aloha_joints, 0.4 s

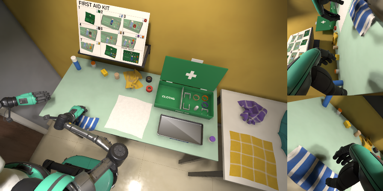R joints 59 30 -72 120 25 -92 71, 439 -5 103, 2 0 -100, 100 10 2, 50, tips 15 13 125, 21 81 126, 4 76 126, -12 78 122, -28 83 110. L joints -52 89 35 120 -59 11 83, 487 270 135, 71 0 -70, -18 97 -18, 83, tips 15 3 125, 21 -96 126, 4 -96 125, -13 -96 122, -28 -96 107. Torso joints 269. Base. Camera 195 -456 1019, 48 7 -87, 23 -97 5
[-0.911, 1.561, 0.617, 2.102, -1.021, 0.192, 1.442, 0.87, 0.015, 0.003, 0.125, 0.021, -0.096, 0.126, 0.004, -0.096, 0.125, -0.013, -0.096, 0.122, -0.028, -0.096, 0.107, 1.025, 0.532, -1.252, 2.092, 0.434, -1.598, 1.233, 0.53, 0.015, 0.013, 0.125, 0.021, 0.081, 0.126, 0.004, 0.076, 0.126, -0.012, 0.078, 0.122, -0.028, 0.083, 0.110, 0.269, 0.000, 0.000, 0.000]

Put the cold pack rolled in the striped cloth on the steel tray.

[-0.911, 1.561, 0.617, 2.102, -1.021, 0.192, 1.441, 0.87, 0.015, 0.003, 0.125, 0.021, -0.095, 0.126, 0.004, -0.095, 0.125, -0.012, -0.096, 0.122, -0.028, -0.097, 0.106, 1.006, 0.494, -1.273, 2.062, 0.395, -1.619, 1.278, 1.00, 0.015, -0.013, 0.123, 0.021, 0.105, 0.124, 0.004, 0.106, 0.125, -0.012, 0.104, 0.122, -0.028, 0.104, 0.103, 0.269, 0.000, 0.000, 0.000]
